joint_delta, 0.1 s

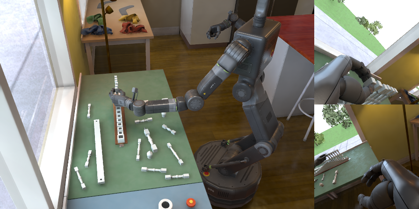R joints 0 52 17 105 111 -76 13, 370 -295 1077, -22 84 -50, 97 25 0, 24, tips 15 27 124, 24 66 125, 6 66 125, -10 40 66, -22 39 59. L joints 24 25 33 54 95 -46 -6, 587 508 968, 73 -68 -8, -68 -73 -3, 9, tips 18 -38 123, 24 -62 125, 8 -62 125, -10 -43 56, -22 -42 51. Torso joints 377. Base. Camera -414 1511 1893, 46 -66 -59, -82 -58 0

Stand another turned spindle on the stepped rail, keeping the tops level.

R501500499500500500501501t501499500i500500500m500500500r500500500l500500499 L492500494512489504519491t499476489i497516494m497516492r500500500l501501501 B500500500
